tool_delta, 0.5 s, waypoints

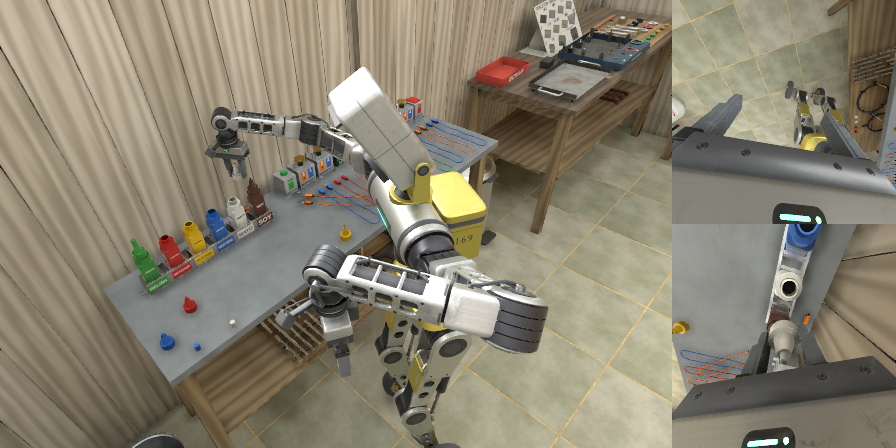R -419 857 1294, 1 100 0, -95 1 32, 39. L -64 734 501, 0 100 0, -23 0 97, 110. Base. Camera 1095, -6 65 76, 100 9 0

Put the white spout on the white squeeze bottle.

R541517520500500432492 L500500500 B500500500
